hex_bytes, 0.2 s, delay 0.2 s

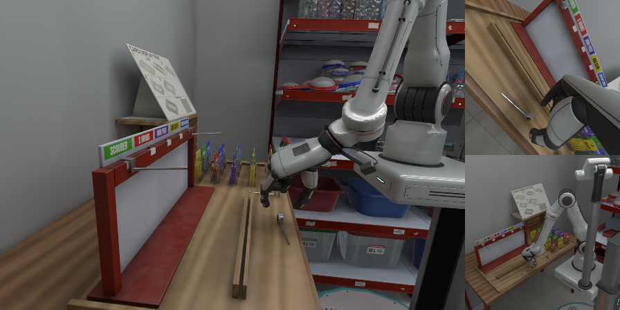R 150 285 643, -4 93 37, -100 -4 -3, 41, tips 22 24 177, 22 110 178, 8 62 105, -14 57 94, -30 55 84. Base. Camera 356, 1 24 97, 100 -4 0

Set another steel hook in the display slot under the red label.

7FB80A809800800800B30800800800800800800800800800800800800800800800800800800
